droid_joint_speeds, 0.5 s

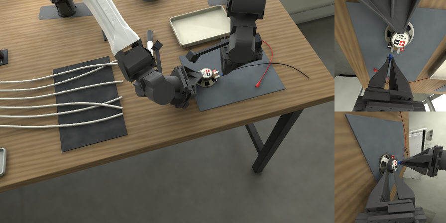R joints 33 55 70 19 34 41, 415 123 810, -18 87 -45, -9 44 89, 15. L joints 12 22 96 64 97 106, 414 200 821, -1 12 -99, -100 -6 0, 8. Camera 942 31 1522, -50 0 -86, 7 100 -4

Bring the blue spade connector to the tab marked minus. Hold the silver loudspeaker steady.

[0.00, 0.00, 0.00, 0.00, 0.00, 0.00, 0.81, 0.02, 0.01, 0.01, -0.02, 0.00, 0.02, 1.00]
